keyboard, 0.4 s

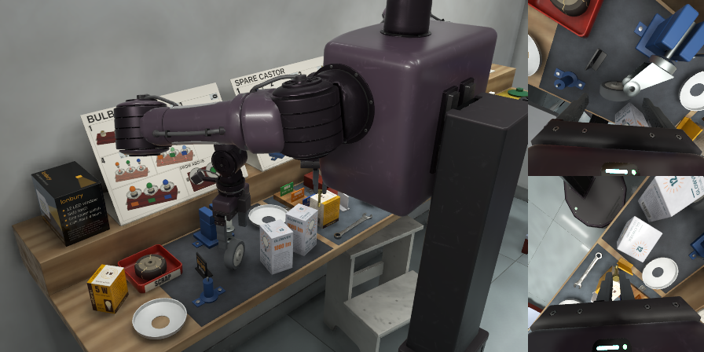R 147 655 1154, 0 100 1, -100 0 5, 12. L -84 703 1017, 0 100 0, 40 0 92, 98. Base. Camera 810, 0 47 88, 100 1 0

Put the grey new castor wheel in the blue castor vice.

R> x12 L> f43 x3
